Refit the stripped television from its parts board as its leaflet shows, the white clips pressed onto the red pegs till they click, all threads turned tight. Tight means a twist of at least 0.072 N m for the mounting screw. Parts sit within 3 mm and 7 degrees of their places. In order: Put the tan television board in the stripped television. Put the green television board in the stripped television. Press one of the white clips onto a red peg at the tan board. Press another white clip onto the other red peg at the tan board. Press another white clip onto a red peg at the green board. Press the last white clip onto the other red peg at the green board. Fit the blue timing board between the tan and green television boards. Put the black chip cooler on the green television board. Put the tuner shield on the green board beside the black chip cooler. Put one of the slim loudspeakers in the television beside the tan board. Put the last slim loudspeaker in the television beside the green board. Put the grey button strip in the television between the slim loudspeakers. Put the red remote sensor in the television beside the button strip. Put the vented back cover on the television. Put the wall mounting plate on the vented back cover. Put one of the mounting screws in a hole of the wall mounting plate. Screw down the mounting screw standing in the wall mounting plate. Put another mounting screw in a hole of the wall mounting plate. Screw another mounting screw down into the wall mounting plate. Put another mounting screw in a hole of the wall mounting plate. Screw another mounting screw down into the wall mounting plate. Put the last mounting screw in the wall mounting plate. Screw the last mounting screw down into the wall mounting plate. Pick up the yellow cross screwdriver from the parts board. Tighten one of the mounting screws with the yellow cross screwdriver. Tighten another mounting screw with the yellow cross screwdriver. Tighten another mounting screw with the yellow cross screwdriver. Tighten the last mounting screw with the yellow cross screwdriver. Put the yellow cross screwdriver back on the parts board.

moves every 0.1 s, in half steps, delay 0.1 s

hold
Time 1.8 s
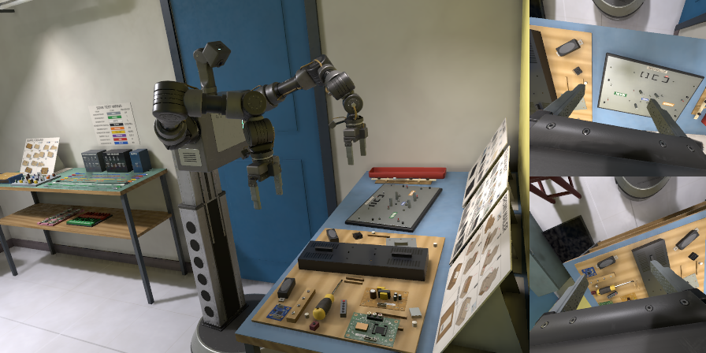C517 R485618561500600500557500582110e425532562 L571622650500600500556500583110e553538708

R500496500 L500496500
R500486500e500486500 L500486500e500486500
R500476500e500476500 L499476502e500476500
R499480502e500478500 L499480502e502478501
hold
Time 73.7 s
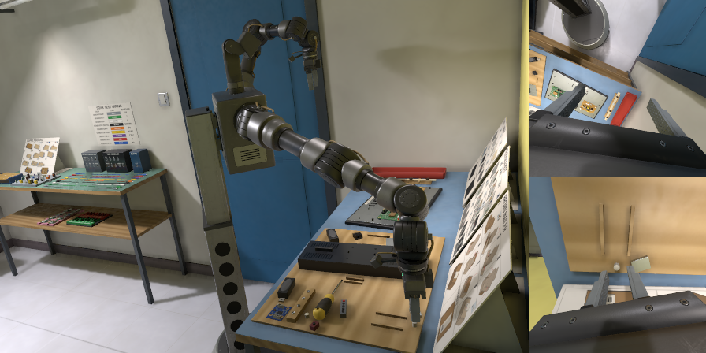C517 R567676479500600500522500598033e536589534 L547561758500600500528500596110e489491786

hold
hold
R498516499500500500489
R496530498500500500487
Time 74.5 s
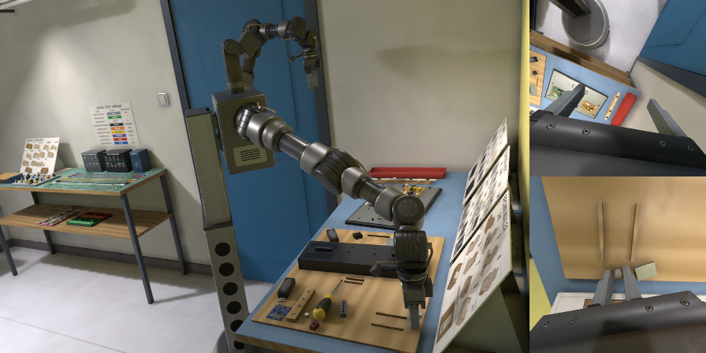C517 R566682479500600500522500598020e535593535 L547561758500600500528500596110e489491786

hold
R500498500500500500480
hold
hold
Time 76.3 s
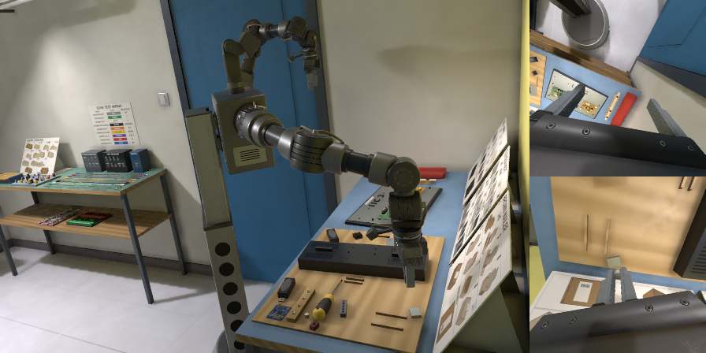C517 R570663496500600499506501600011e518573521 L547561758500600500528500596110e489491786

R523498631503468499500
R521500630502468501500
R522502629502468501500
R523502631502466501500e543506521
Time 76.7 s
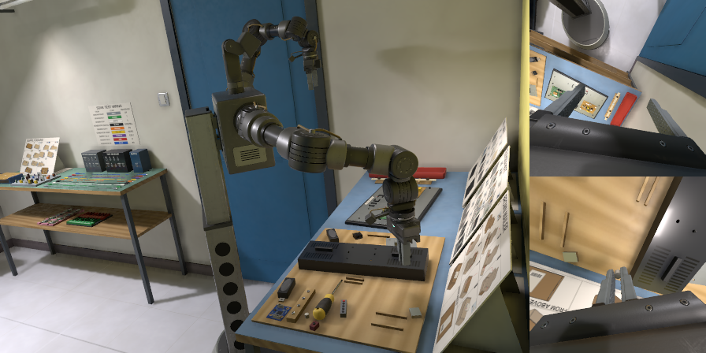C517 R574662523500600499484501599011e518573521 L547561758500600500528500596110e489491786

R524502632502466501500e556504528
R523500629500468500500e559508534
R522500629500468500500e567508541
R521500630500468500500e573492548
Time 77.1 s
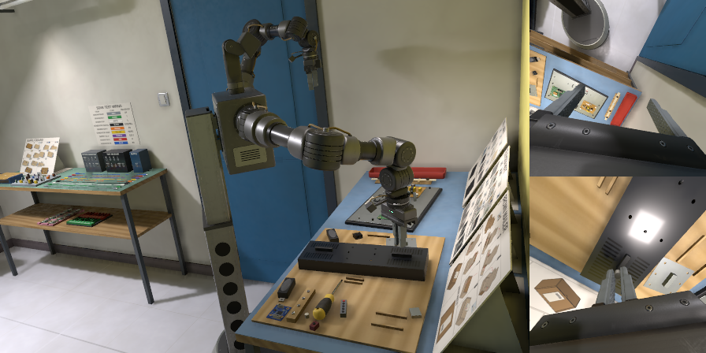C517 R580662550500600500461500592011e528574526 L547561758500600500528500596110e489491786

R523500631502468501500e582480559
R523498629502468501500e584482568
R522498629500468500500e581482576
R522500629500466500500e578488583
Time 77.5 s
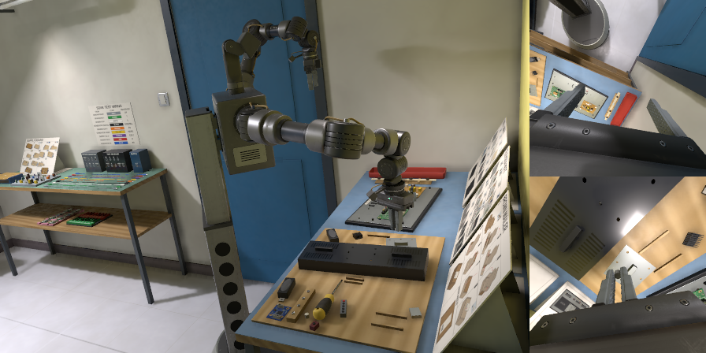C517 R584662573500600500443500582011e544572537 L547561758500600500528500596110e489491786

R523500629500466500500e578494594
R522500629500468500500
R522500629502468501500e565492603
R522500629502468501500e561484613
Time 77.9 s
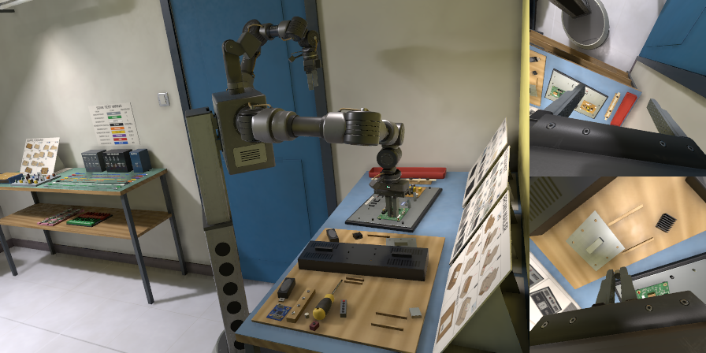C517 R589662603500600499423500564011e560570556 L547561758500600500528500596110e489491786

R524498628501468498500e553490616
R522498629501468498500e542500616
R521500630500468500500e535502623
R522500629500468500500e527500626
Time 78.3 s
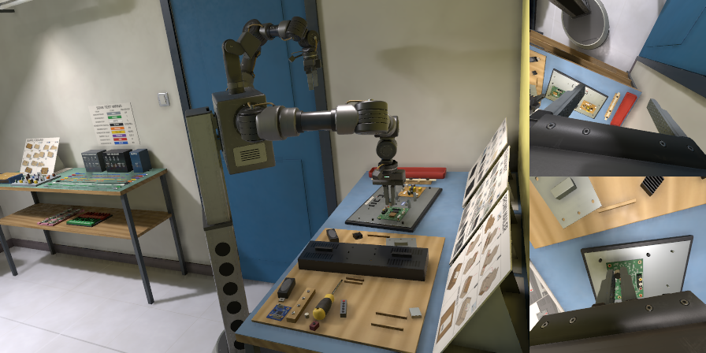C517 R594663630500600500411500545011e571568580 L547561758500600500528500596110e489491786

R522508622501468498500e516508620
R518528597501476498500e507518601
R511546566501484498500
R506554533
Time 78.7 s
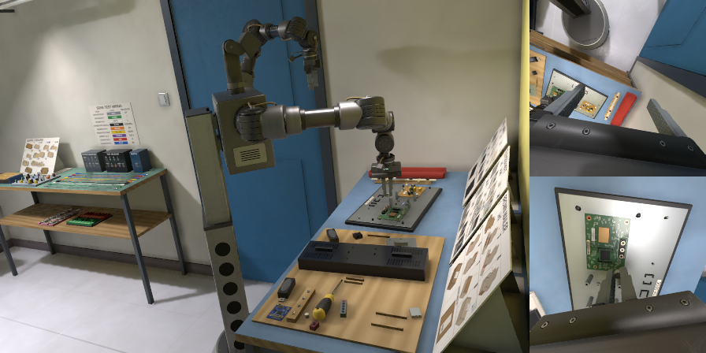C517 R599665654500600500403500525011e575570604 L547561758500600500528500596110e489491786

R501550507
R502530496502500501500
R499512497
R500502500500500500500
